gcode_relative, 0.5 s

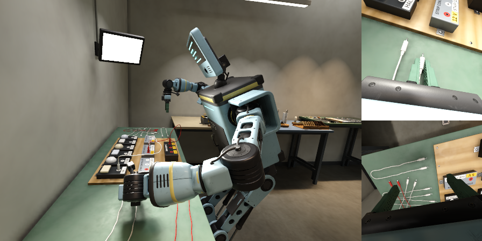R 354 -507 219, 0 0 -100, 0 100 0, 110. L 518 286 3, 6 -77 -63, -100 -8 -1, 10. Base. Camera 454 924 443, -15 -97 -21, -99 14 5

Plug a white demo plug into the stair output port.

T2 G91 G1 X-2.9 Y-6.4 Z58.8 A3.7 B0.0 C-2.8 S0.0
